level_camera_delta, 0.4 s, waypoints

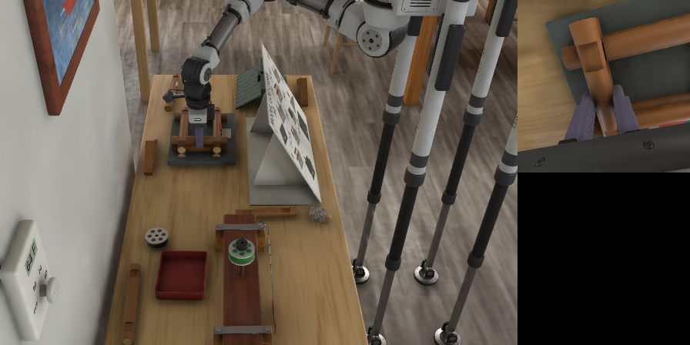R -141 1035 1435, 0 100 -1, -4 1 100, 22. Base. Camera 1094, 2 63 78, 100 -3 0

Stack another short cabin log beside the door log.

R500502501500500500520 B500500500
